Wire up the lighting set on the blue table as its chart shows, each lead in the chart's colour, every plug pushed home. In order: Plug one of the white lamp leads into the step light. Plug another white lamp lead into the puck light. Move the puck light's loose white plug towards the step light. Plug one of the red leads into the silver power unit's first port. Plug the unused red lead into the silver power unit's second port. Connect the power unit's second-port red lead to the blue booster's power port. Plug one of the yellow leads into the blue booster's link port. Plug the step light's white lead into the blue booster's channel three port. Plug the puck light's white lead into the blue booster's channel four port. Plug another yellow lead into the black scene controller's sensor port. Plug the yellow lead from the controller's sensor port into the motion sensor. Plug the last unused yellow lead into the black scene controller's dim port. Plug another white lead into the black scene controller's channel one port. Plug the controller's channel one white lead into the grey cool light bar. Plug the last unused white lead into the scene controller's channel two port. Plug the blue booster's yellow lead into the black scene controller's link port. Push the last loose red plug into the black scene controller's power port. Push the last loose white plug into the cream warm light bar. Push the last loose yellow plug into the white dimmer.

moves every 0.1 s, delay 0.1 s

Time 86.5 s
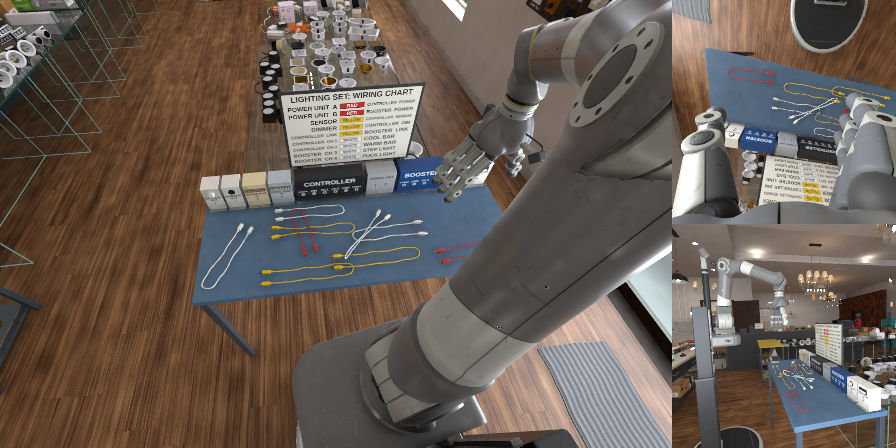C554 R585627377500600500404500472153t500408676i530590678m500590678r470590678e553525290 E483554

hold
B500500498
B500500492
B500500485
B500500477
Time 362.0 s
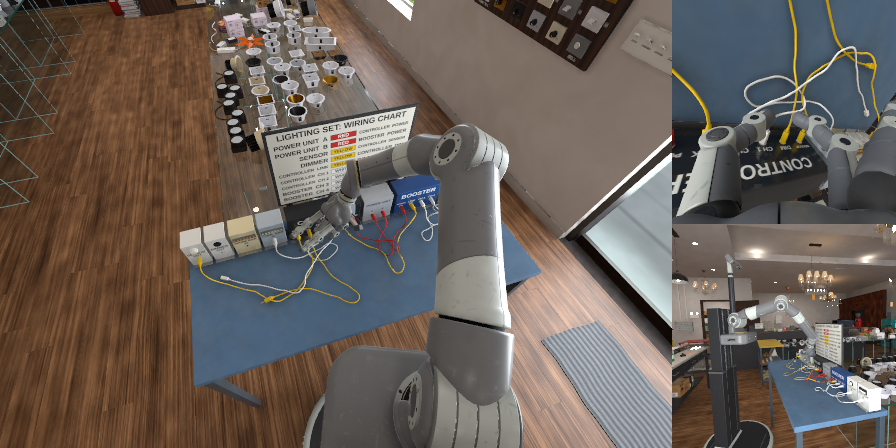C554 R486720396467593481427463443022t500476676i530625657m500521678r470625657e550588352 E505554

R441499479506487493500
R441498479506487494500
R441498479506486494500
R441499479507486494500
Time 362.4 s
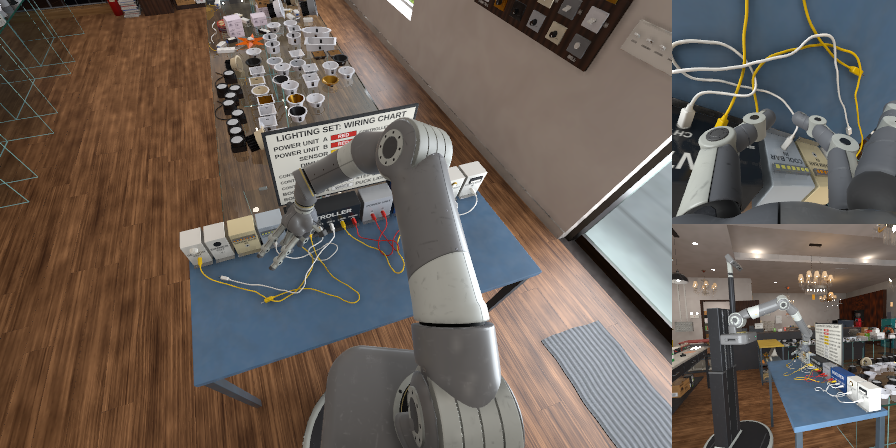C554 R460720387480597484438475426022t500476676i530625657m500521678r470625657e524585349 E505554

R441499479507487495500
R442499478507487496500
R442500478508487496500
R442500478508487496500
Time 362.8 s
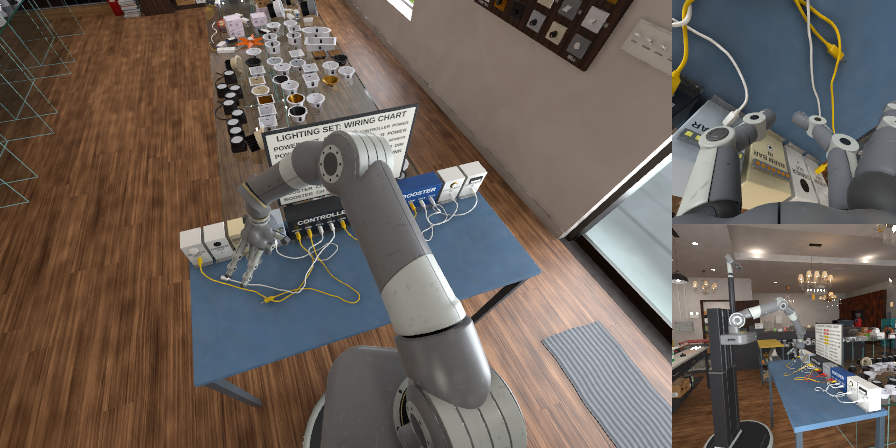C554 R434720377490599491453488412022t500476676i530625657m500521678r470625657e500587341 E505554

R444501479508488496500
R452504482507489497500
R463508486506491498500
R477509492504495500500
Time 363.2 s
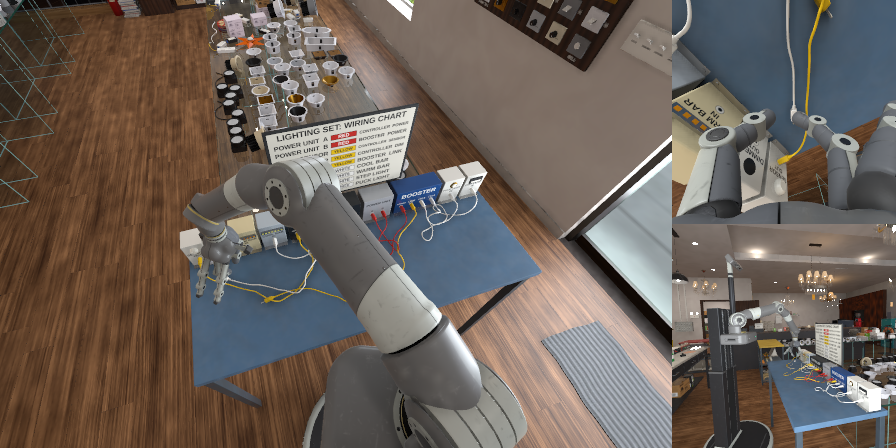C554 R411721369497600501470500405022t500476676i530625657m500521678r470625657e482594332 E505554

R488508496502498501500
R497504499
R500501500
hold
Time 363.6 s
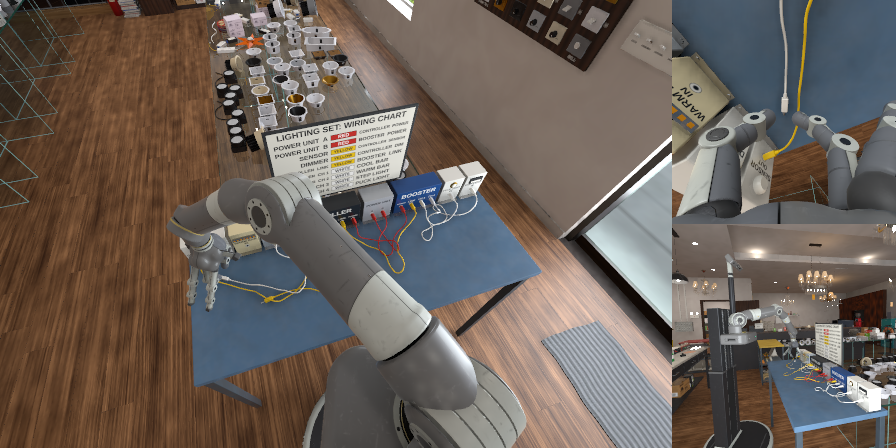C554 R406724367497600504473503404022t500476676i530625657m500521678r470625657e480596330 E505554

hold
R502505502500499500500t500499500m500501500
R503511505
R504513506500499500500
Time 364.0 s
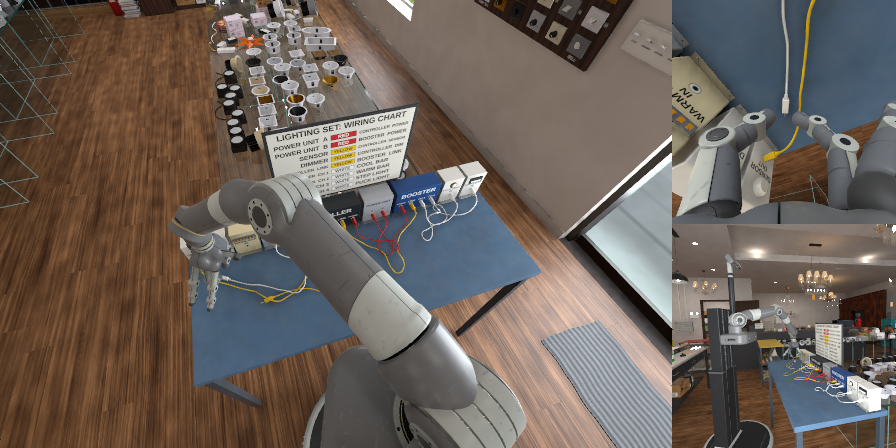C554 R407727369497600504474503404023t500476676i530625657m500522678r470625657e480598331 E505554

R504513505501499500500
R502512503501499500500
R501512500
R499510496
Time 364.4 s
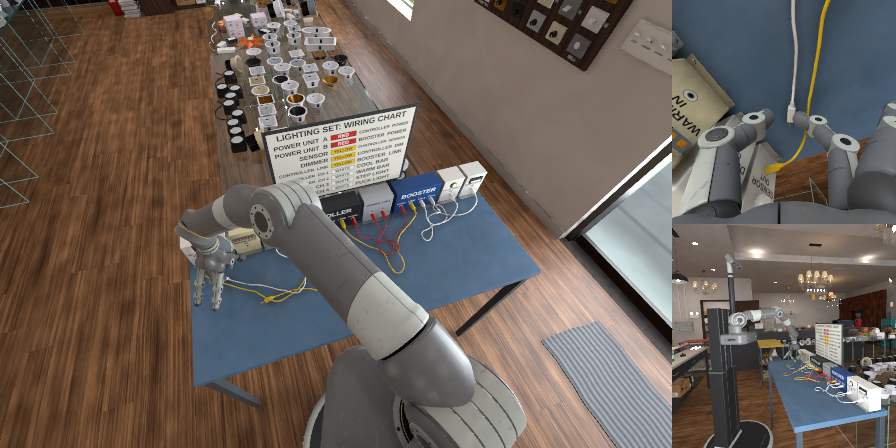C554 R408732370497600504475503403024t500475676i530625657m500522678r470625657e479603332 E505554

R498507493
R499506493
R499506495
hold
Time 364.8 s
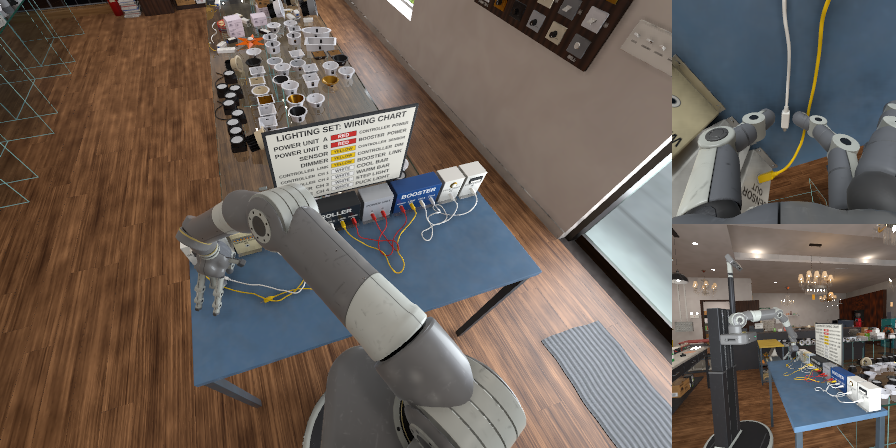C554 R407735367497600504475503403024t500475676i530625657m500522678r470625657e478604331 E505554

R500501499
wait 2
R501501500
R501503499
hold
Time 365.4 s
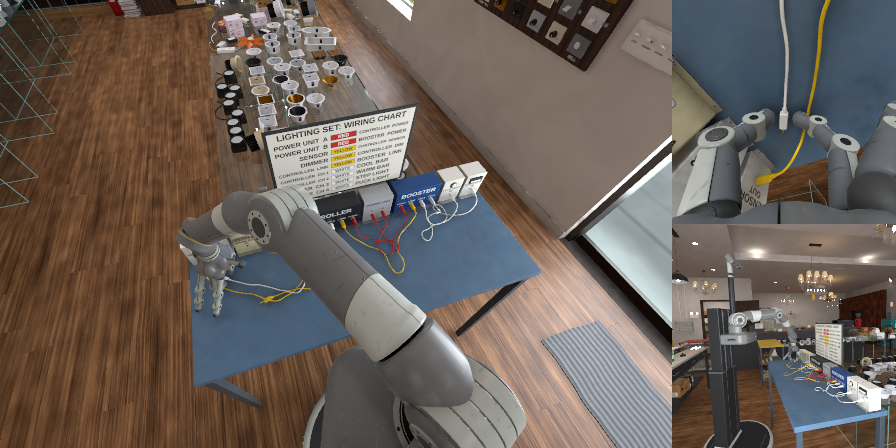C554 R407736367497600504475503403024t500475676i530625657m500522678r470625657e478604331 E505554

Rm500501501
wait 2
Rt500501500
Rt500505500m500497501
hold
Rm500497501
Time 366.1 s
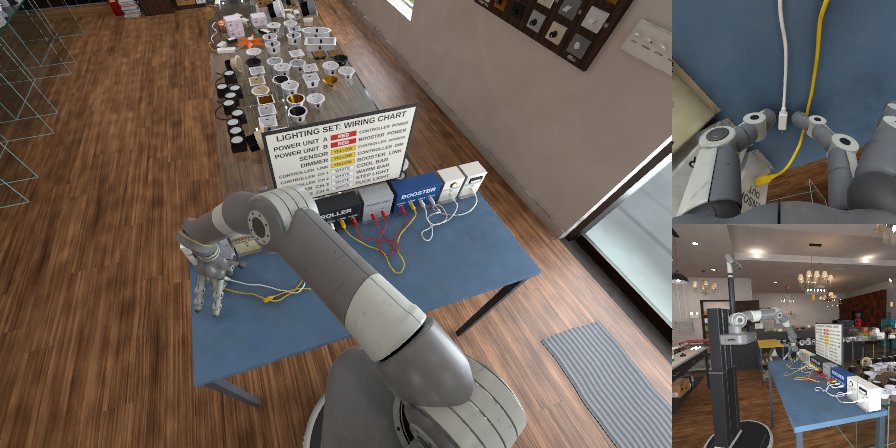C554 R407736367497600504475503403019t500479676i530625657m500520678r470625657e478604331 E505554

Rt500505500m500496500
Rm500495500
Rt500505500
Rt500505500m500496500
